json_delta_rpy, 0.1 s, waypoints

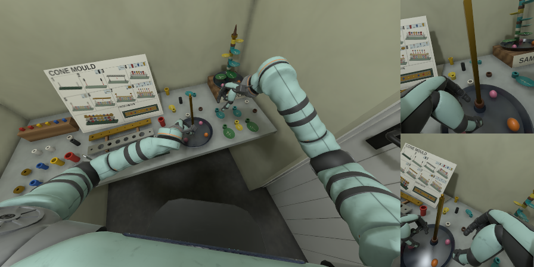R 501 -20 217, -18 38 -91, 91 42 0, 19, tips 13 18 105, 13 61 105, 5 37 62. L 477 107 71, 33 -47 -82, -81 -58 0, 20, tips 13 -17 105, 12 -62 105, 6 -36 62. Base. Camera 124 10 574, 55 8 -83, 12 -99 -1

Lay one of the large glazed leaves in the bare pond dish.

{"right": {"position": {"x": 0.7, "y": -0.2, "z": -0.5}, "thumb": {"thumb_x": 0.2, "thumb_y": -0.5, "thumb_z": 0.0}, "index": {"index_x": 0.0, "index_y": -0.1, "index_z": 0.0}, "middle": {"middle_x": 0.0, "middle_y": 0.0, "middle_z": 0.1}}, "left": {"position": {"x": -6.9, "y": -23.9, "z": 4.8}, "rotation": {"roll": -3.2, "pitch": -2.0, "yaw": 2.3}, "grip": 0.26, "thumb": {"thumb_x": -0.7, "thumb_y": 0.4, "thumb_z": 0.0}, "index": {"index_x": 0.0, "index_y": 0.1, "index_z": 0.0}, "middle": {"middle_x": 0.0, "middle_y": -0.1, "middle_z": 0.2}}, "base": {"forward": -0.1, "left": 0.5, "turn_left": 0.0}}
